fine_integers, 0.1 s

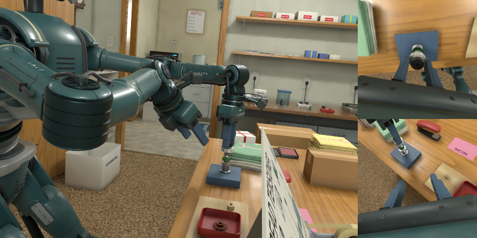R 458 -49 174, 53 46 -71, 65 -76 -1, 56. L 573 124 121, 0 0 -100, -48 -88 0, 33. Base. Camera 409 -873 380, 1 98 -19, 100 1 9
45788,-4894,17434,-25155,-9291,-10248,5579,57346,12378,12106,-30419,7816,-58,3268,0,0,0

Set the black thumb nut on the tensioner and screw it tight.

45788,-4892,17432,-25156,-9292,-10247,5579,57353,12380,12111,-31242,3165,-56,3267,7,-6,-3
